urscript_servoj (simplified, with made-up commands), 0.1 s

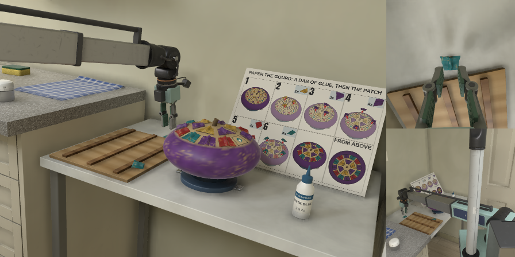R joints -51 85 219 218 0 -76 0, 638 718 853, 10 12 -99, 77 -64 0, 24. Torso joints 673. Base. Camera 683 -514 1215, 3 96 -29, 100 -1 8
servoj([-0.8851, 1.4752, 0.219, 0.218, -0.0024, -1.3206, 0.0057])
rq_move(191)
set_torso([0.673])
set_base([0.000, 0.000, 0.0000])

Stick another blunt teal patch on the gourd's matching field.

servoj([-0.8848, 1.4448, 0.222, 0.222, -0.0019, -1.2890, 0.0051])
set_base([0.000, 0.000, -0.0001])
